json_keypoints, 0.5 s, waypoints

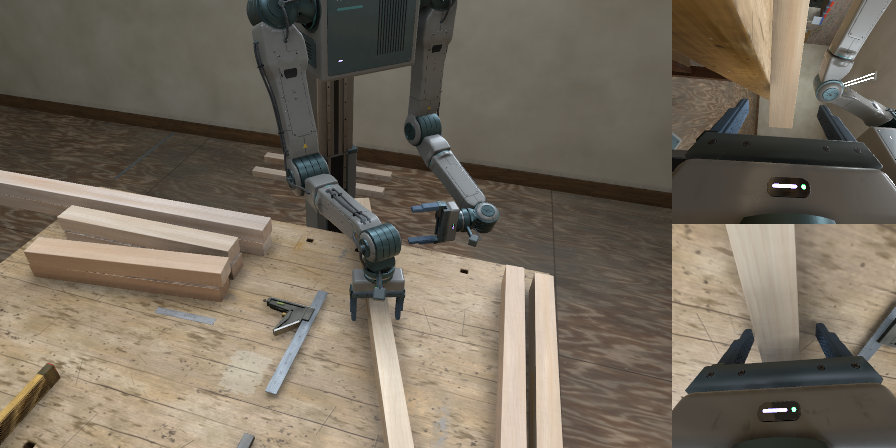R 605 -241 885, 1 -1 -100, -43 -90 0, 90. L 371 24 892, -31 -95 0, 0 0 100, 100. Camera 1279 -687 1743, -71 36 -60, 46 89 0
{"right": {"points": [604.2, -240.1, 1004.9, 628.9, -191.4, 884.7, 581.7, -290.9, 885.1]}, "left": {"points": [407.5, 138.7, 891.8, 370.9, 24.4, 951.9, 370.8, 24.4, 831.9]}}

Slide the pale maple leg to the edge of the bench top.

{"right": {"points": [743.8, -307.7, 1004.0, 786.3, -267.1, 885.8, 738.9, -366.5, 885.9]}, "left": {"points": [407.7, 138.4, 891.7, 371.0, 24.3, 951.9, 370.9, 24.1, 832.0]}}
